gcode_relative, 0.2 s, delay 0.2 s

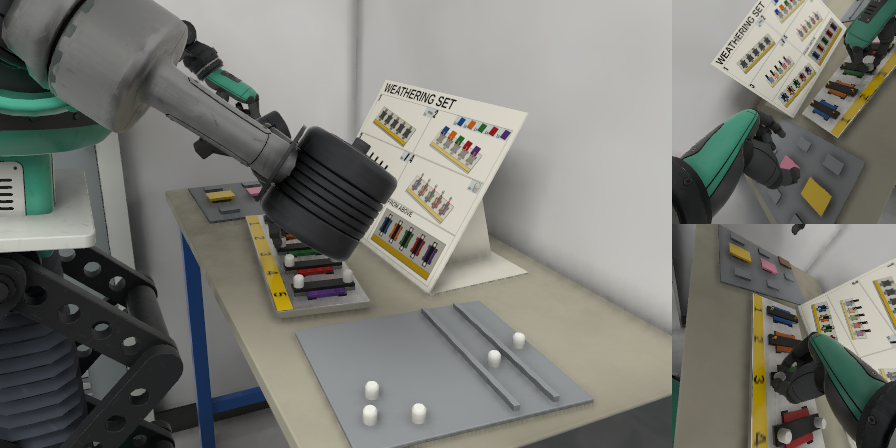R 359 108 42, 0 1 -100, 62 78 0, 3, tips 16 32 124, 16 57 125, 7 45 63, -10 43 56, -22 42 51. L 371 386 155, 0 0 -100, -86 50 0, 35, tips 15 -12 124, 15 -81 126, 7 -43 74, -10 -40 66, -21 -39 60. Base. Camera 65 -768 413, 39 85 -35, 91 -41 0

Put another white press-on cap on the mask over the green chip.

T1 G91 G1 X0.0 Y-0.1 Z-0.4 A0.0 B0.0 C0.0 S0.0
T2 G91 G1 X0.0 Y0.0 Z0.0 A0.0 B0.0 C0.0 S35.4
